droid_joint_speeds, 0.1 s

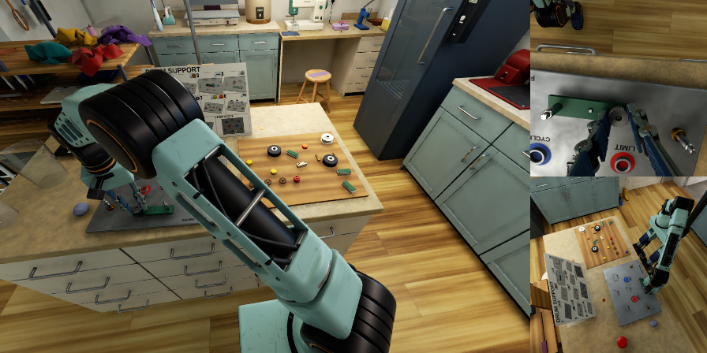R joints -50 46 -1 72 2 61 30, 424 465 59, 0 1 -100, -32 95 1, 28. Torso joints 337. Base. Camera -2 123 612, 66 -10 -74, -15 -99 0

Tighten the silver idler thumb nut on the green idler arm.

[-0.25, 0.01, -0.43, 0.02, 0.35, 0.00, 1.82, 0.83, 0.000, 0.000, 0.000, 0.00]
